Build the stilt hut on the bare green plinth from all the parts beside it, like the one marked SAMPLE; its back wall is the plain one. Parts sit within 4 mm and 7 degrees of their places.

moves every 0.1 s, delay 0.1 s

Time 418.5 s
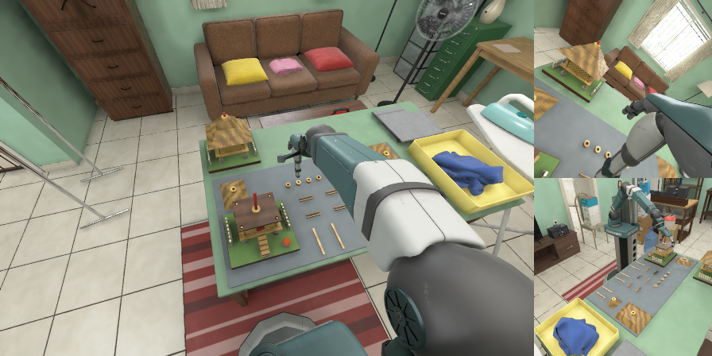C554 R524634365500600504491496599096t515488623i523605624m506606625e538550253 E572554

B515500500
B526500499
B537500499
B546500499
B554500499
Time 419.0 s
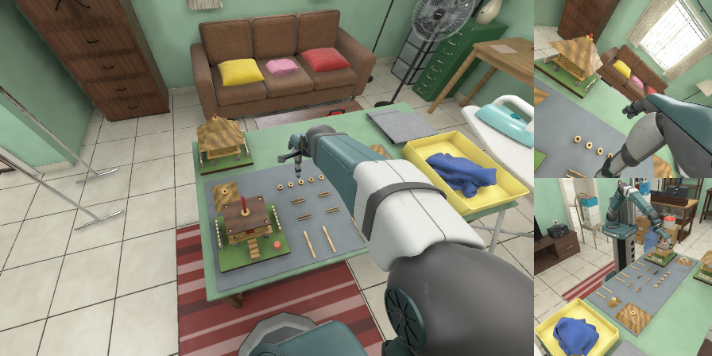C554 R524634365500600504491496599096t515488623i524606624m507606625e536550252 E572554

B561500498
B567500498
B570500498
B572500498
B571500499
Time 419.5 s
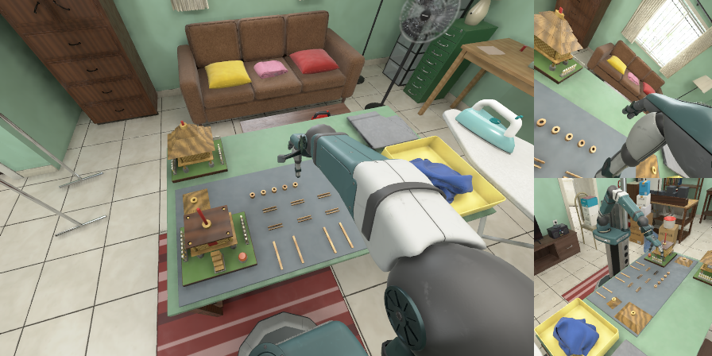C554 R524634365500600504491496600096t515488623i524606624m507606625e534550252 E572554

B569500499
B565500499
B560500498
B552500498
B544500499
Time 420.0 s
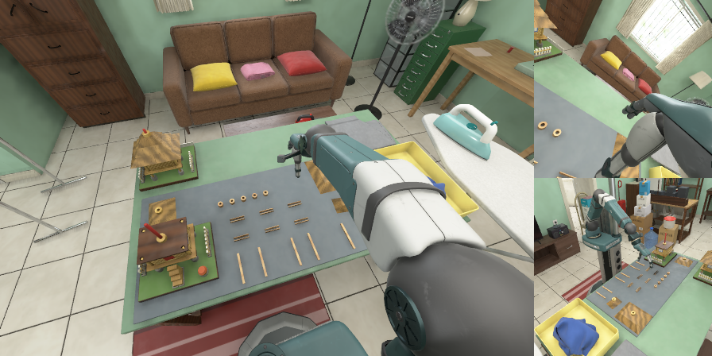C554 R524634364500600504491496600096t515488623i524606624m507606625e534550252 E571554

B534500500
B524500500
B512500499
hold
hold
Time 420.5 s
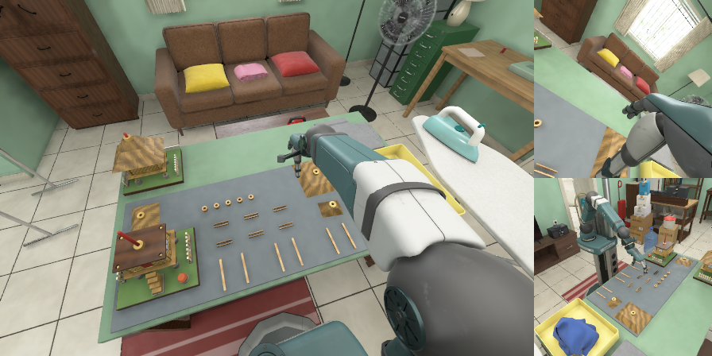C554 R523635364500600504491496600096t515488623i524606624m507606625e537550253 E571554

hold
hold
hold
hold
R502504502t500506501i500491501m500493500
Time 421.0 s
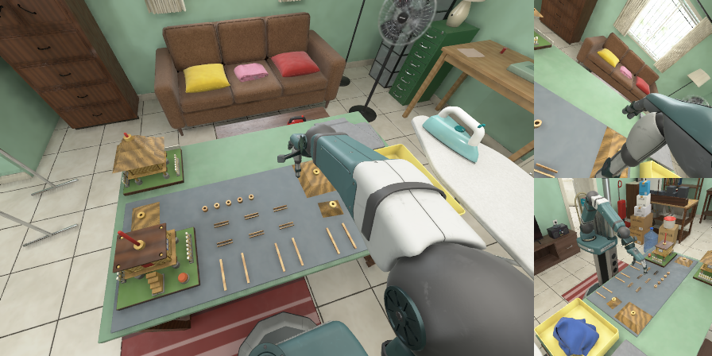C554 R524634365500600504491496599096t515488623i524606624m507606625e538550253 E572554

R506508505500501500500t500511501i500485501m500488500
R511516509500502500500t500515501i500487500m500488500
R515522513499503500500t500513500i500489500m500488500
R520530518499504500500t500512500i500488500m500488500
R524534522500504500500t500513500i500488500m500488500
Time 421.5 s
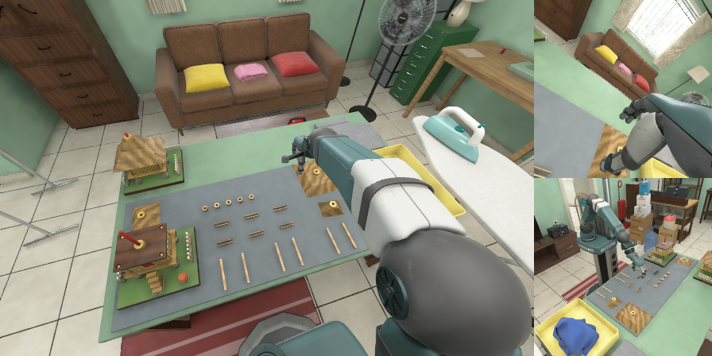C554 R528641369500600503494497600069t515505624i523588625m507590625e539554257 E572554

R526537523500504500500t500506500i500495500m500489500
R526536523500504500500t500504500i500496500m500495500
R527537522499504500500t500503500m500496500
R527537522500504500500t500503500
R527537523500504500500t500502500
